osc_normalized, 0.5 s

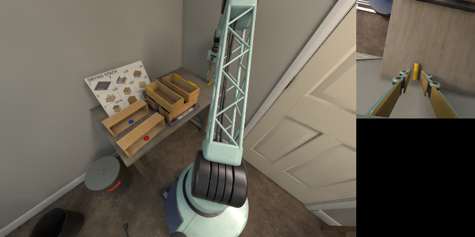R 563 -779 80, -1 1 -100, 100 6 -1, 36. Base. Camera 36 156 690, 47 -45 -76, -69 -72 0

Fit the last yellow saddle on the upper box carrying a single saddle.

[0.003, -0.001, -0.027, 0.000, 0.000, 0.000, 0.59, 0.000, 0.000, 0.000]
